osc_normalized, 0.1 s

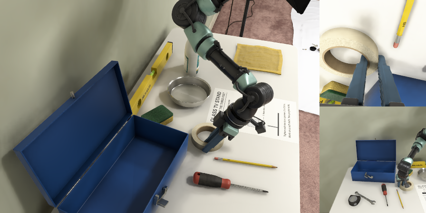R 315 63 17, 31 -30 -90, 69 72 0, 17. Camera 748 497 711, -39 -64 -67, -85 52 0

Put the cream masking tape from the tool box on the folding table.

[0.000, 0.000, 0.000, 0.000, 0.000, 0.000, -0.15]
